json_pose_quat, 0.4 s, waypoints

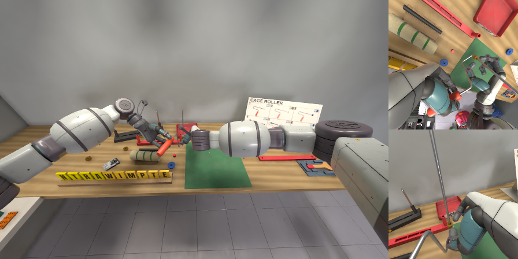R 793 -28 916, 37 52 -77, 82 -57 2, 11, tips 24 34 133, 26 76 137, 8 55 85. L 681 55 1016, -52 -85 -9, -4 -8 100, 21, tips 22 -36 153, 31 -77 154, 6 -78 154. Base. Camera 205 -10 1449, 78 -10 -62, -13 -99 0
{"right": {"position": [0.793, -0.028, 0.916], "rotation": [0.149, -0.831, -0.441, -0.304], "gripper": 0.011, "thumb": [0.024, 0.034, 0.133], "index": [0.026, 0.076, 0.137], "middle": [0.008, 0.055, 0.085]}, "left": {"position": [0.681, 0.055, 1.016], "rotation": [0.650, 0.710, -0.197, -0.184], "gripper": 0.021, "thumb": [0.022, -0.036, 0.153], "index": [0.031, -0.077, 0.154], "middle": [0.006, -0.078, 0.154]}, "base": [0.000, 0.000, 0.000]}

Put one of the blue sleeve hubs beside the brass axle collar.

{"right": {"position": [0.765, -0.066, 0.926], "gripper": 0.017, "thumb": [0.024, 0.032, 0.133], "index": [0.026, 0.084, 0.135], "middle": [0.008, 0.054, 0.092]}, "left": {"position": [0.681, 0.055, 1.017], "gripper": 0.006, "thumb": [0.025, -0.067, 0.142], "index": [0.029, -0.056, 0.146], "middle": [0.006, -0.065, 0.149]}}
